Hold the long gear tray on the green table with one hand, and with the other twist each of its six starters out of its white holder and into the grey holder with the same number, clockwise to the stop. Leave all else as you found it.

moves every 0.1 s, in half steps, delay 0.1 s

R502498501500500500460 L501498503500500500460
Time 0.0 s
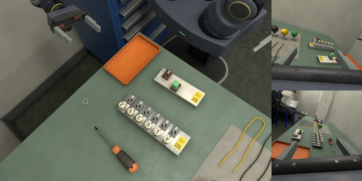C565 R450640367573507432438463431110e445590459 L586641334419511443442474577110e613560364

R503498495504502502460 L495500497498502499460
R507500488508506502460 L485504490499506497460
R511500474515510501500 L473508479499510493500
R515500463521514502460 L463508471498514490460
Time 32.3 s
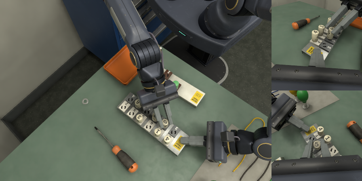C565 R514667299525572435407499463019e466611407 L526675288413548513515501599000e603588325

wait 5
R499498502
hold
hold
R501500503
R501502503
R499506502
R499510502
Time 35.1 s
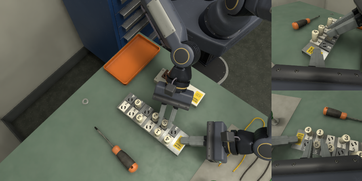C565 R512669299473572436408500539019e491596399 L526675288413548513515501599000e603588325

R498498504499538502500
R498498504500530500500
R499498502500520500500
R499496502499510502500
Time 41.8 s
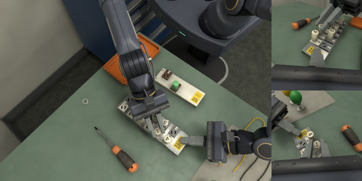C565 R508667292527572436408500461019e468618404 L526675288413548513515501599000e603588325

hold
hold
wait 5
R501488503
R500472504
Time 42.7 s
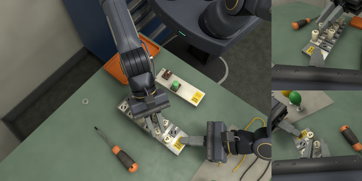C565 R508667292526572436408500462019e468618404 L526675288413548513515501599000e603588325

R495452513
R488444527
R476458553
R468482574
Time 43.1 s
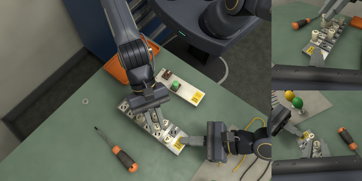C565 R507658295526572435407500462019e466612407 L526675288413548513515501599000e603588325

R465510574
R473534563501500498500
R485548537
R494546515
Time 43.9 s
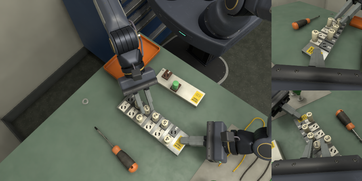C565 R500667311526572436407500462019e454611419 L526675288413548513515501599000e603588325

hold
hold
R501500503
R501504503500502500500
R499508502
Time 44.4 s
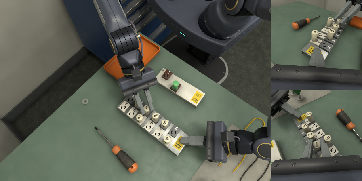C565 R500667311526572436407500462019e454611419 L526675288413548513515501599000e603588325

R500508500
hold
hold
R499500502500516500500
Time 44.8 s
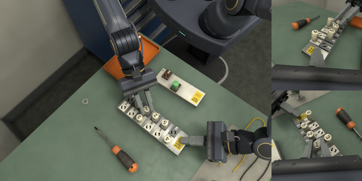C565 R500668311526572435407500463019e454611419 L526675288413548513515501599000e603588325

R497500501500532500500
R497500501500540500500
R497500501502540501500
R497500501502540501500
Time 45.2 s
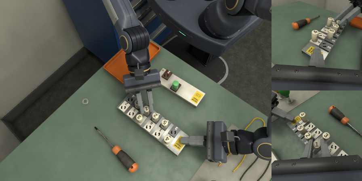C565 R499668311511571431401500485019e459601418 L526675288413548513515501599000e603588325

R497500501500540500500
R499500502500540500500
R499500502500540500500e535492478
R498500504500540500500
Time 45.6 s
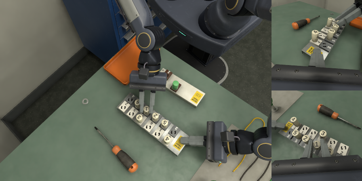C565 R498668311490572431401500514019e469593414 L526675288413548513515501599000e603588325

R498500504500540500500
R498500504500540500500
R498500504500540500500
R498500504500540500500
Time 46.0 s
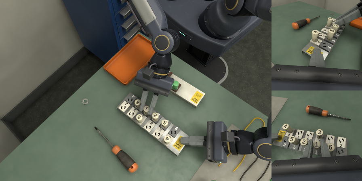C565 R498668311470572437409500542019e476593408 L526675288413548513515501599000e603588325

R498500504500538500500
R499500502500530500500
R501498503500522500500
hold
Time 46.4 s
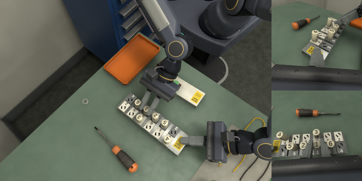C565 R497669311456572446423500563020e485594403 L526675288413548513515501599000e603588325

R501496503
hold
hold
R499498502500506500500
R499498502500508500500
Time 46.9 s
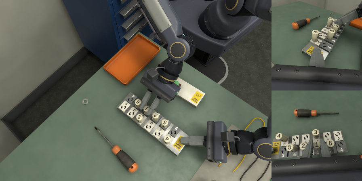C565 R497669311454572447424500565019e486594403 L526675288413548513515501599000e603588325

R499498502500506500500
R501496503
hold
hold
R502496501500502500510
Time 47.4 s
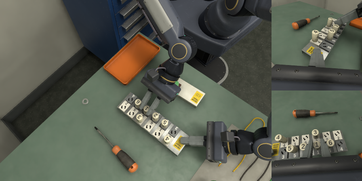C565 R497668311453572449427500568020e487595402 L526675288413548513515501599000e603588325

R502496501500502500507
hold
R499498502
R499496502
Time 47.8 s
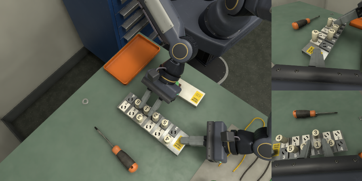C565 R498668311452572450427500569029e487595402 L526675288413548513515501599000e603588325

R499486502
R494478494500494500500
R483474482500486500500
R476480473500484500500
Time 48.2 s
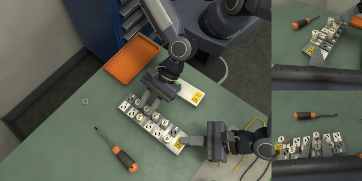C565 R497665310454572448425500566027e487594402 L526675288413548513515501599000e603588325

R477490474
R483498480
R489502487
R496502495
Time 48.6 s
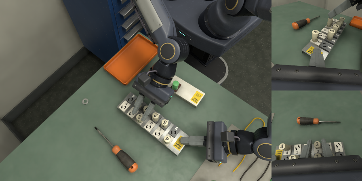C565 R492663305457572446422500562027e484595403 L526675288413548513515501599000e603588325

hold
hold
R499510502
R499522502
R499526502
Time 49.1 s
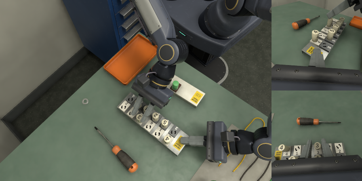C565 R492664304457572446422500562027e484596402 L526675288413548513515501599000e603588325

R499518502
R499510502
hold
hold
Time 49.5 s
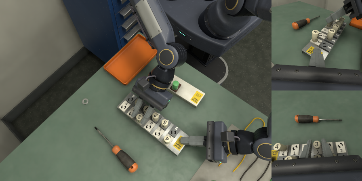C565 R492669304457572446422500562027e484598401 L526675288413548513515501599000e603588325

R502498501500500500473
hold
hold
hold
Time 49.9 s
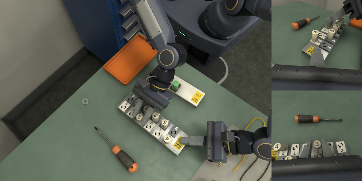C565 R492669304457572446422500562027e484598401 L526675288413548513515501599000e603588325

hold
hold
R502498501500496500500
R502498501498482499500
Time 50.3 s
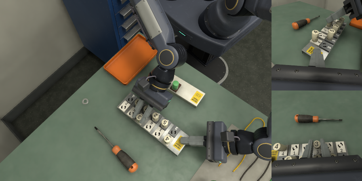C565 R492669304457572446422500562020e484598401 L526675288413548513515501599000e603588325

R502498501498468499500
R502498501500460500500
R502498501500460500500
R502498501500460500500
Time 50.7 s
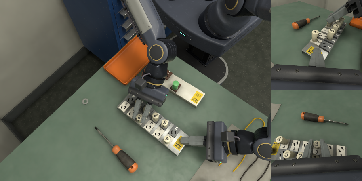C565 R492669304471572437410500543019e478597405 L526675288413548513515501599000e603588325

R502498501500458500500
R502500501499460502500
R502500501499460502500
R502500501500460500500
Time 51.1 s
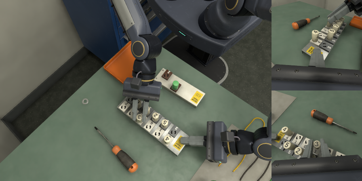C565 R493669304490572431401500514019e469598410 L526675288413548513515501599000e603588325

R504500502500460500500
R504500502500460500500
R504500502500460500500
R501500503499460502500
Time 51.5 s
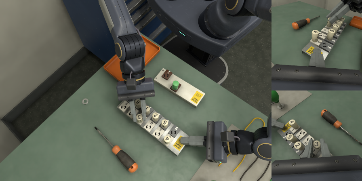C565 R493669304511572432401500484019e461605414 L526675288413548513515501599000e603588325

R501500503500462500500
R501498503500472500500
R499498502499486502500
R499492502
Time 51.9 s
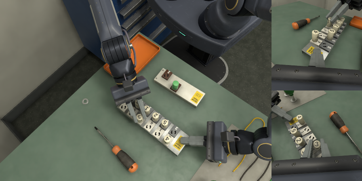C565 R494668304527572436408500461019e455616416 L526675288413548513515501599000e603588325

R500488500500502500500
R500488500
hold
hold
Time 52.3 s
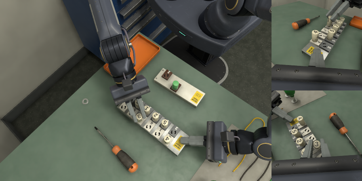C565 R494667304526572436408500462019e455616416 L526675288413548513515501599000e603588325

hold
R501486503
R502472501
R513454498
R527444492500502500500
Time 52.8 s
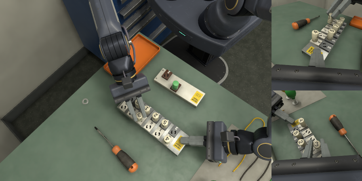C565 R494663304526572436408500462019e455615416 L526675288413548513515501599000e603588325

R551454481
R573470473
R584490470
R583504471
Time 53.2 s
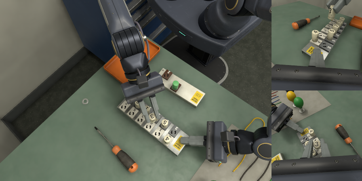C565 R506655299526572436407500462019e462609411 L526675288413548513515501599000e603588325

R575522474
R559538479
R533546488
R514544496498502499500
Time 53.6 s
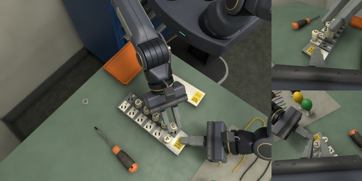C565 R520661294526572436407500463019e472610403 L526675288413548513515501599000e603588325

R504532502
R501518503
hold
R499502502
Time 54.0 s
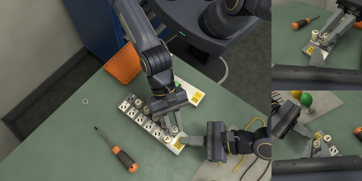C565 R521667293526572435407500463019e473613401 L526675288413548513515501599000e603588325

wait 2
R501500503
R501504503
R499506502
R499508502
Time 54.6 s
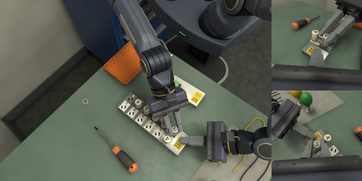C565 R521667293526572435407500463019e473613401 L526675288413548513515501599000e603588325

R499508502
hold
R499508502502500501500
hold
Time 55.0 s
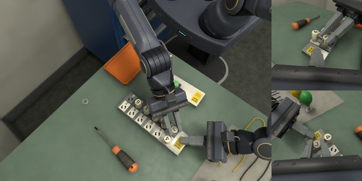C565 R521669293526572435407500463019e473614401 L526675288413548513515501599000e603588325

R499500502500502500500
R499500502500516500500
R497500501502532501500
R497500501502540501500
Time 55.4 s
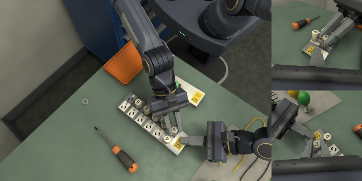C565 R521669293521572433404500471019e474612401 L526675288413548513515501599000e603588325

R497500501500540500500
R497500501500540500500
R499500502500540500500
R499500502500540500500
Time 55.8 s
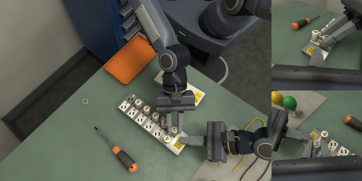C565 R520669293500572431400500500019e484602400 L526675288413548513515501599000e603588325

R499500502500540500500
R499500502500538500500
R498500504500538500500
R498500504500538500500
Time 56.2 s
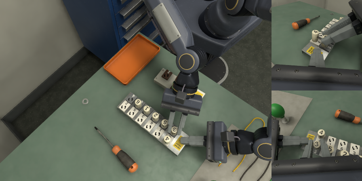C565 R520669293480572433404500529019e494599397 L526675288413548513515501599000e603588325

R498500504500540500500
R498500504500540500500
R498500504500538500500
R499500502500532500500
